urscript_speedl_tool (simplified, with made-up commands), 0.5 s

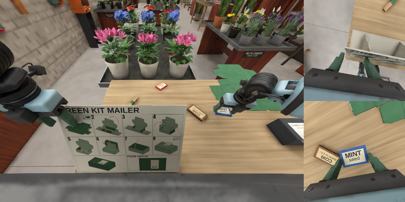R 381 439 304, 3 98 18, 98 0 -18, 79. L -281 284 152, 0 100 1, 100 0 -1, 60. Base. Head 0 50. Camera 518, 0 77 64, 100 0 0

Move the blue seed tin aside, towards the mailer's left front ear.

right: speedl(in_tool([-0.085, 0.055, 0.083, -0.01, -0.01, 0.04]), a=5)
right: rq_move(95)
left: speedl(in_tool([0.000, 0.000, 0.000, 0.00, 0.00, 0.00]), a=5)
left: rq_move(117)
set_base([0.000, 0.000, 0.000])
set_head([0.00, 0.00])
